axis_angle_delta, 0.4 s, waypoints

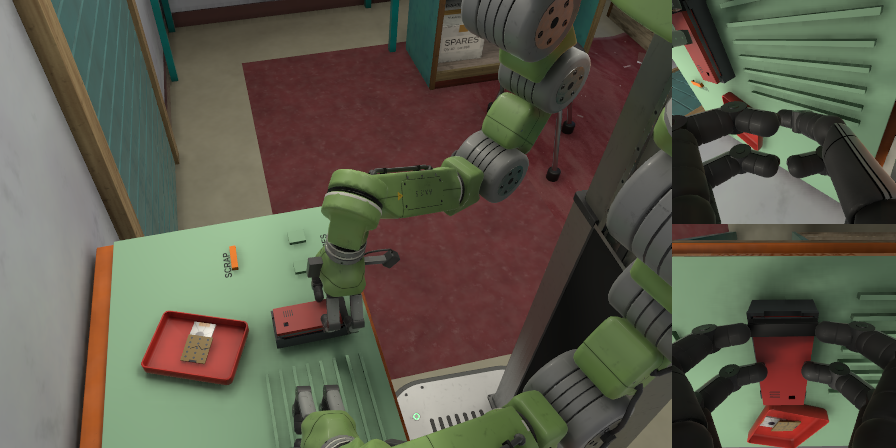R 359 -71 872, 15 2 -99, -7 100 1, 47, tips 18 -32 129, 18 31 129, -18 22 128, -18 -22 128. L 429 140 912, 20 -61 -77, 16 79 -59, 0, tips 0 0 147, 18 -11 108, -18 -11 109, -18 11 109. Base. Camera 434 463 1664, -11 -67 -73, -98 18 -2

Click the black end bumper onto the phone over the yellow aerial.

right position: 0.0 -0.1 -0.6; rotation: -0.50 -0.08 0.86 0.3; gripper: 3.2; thumb: 0.0 0.7 0.0; index: 0.0 -0.7 0.0; middle: 0.0 0.2 0.1; ring: 0.0 -0.1 0.1
left position: 0.1 0.0 0.0; rotation: -0.14 0.99 0.07 0.1; gripper: 0.1; thumb: 0.1 0.0 0.0; index: 0.0 0.0 0.0; middle: 0.0 0.0 0.0; ring: 0.0 0.0 0.0
base: 0.0 0.0 0.0
